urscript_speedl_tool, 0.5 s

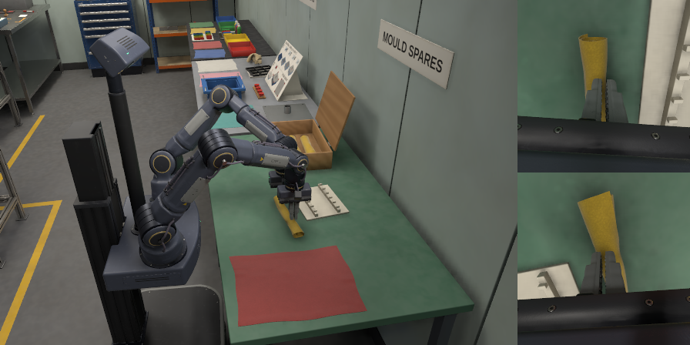R 107 901 1220, 0 100 0, -99 0 -15, 4. L 79 912 1334, 0 100 0, 99 0 15, 5. Base. Camera 948, -1 51 86, 100 2 0

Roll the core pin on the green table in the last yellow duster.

speedl(in_tool([0.116, 0.013, -0.061, 0.00, 0.00, 0.00]), a=5) # right
rq_move(204) # right
speedl(in_tool([0.000, 0.002, -0.019, 0.00, 0.00, 0.00]), a=5) # left
rq_move(238) # left
set_base([0.000, 0.000, 0.000])
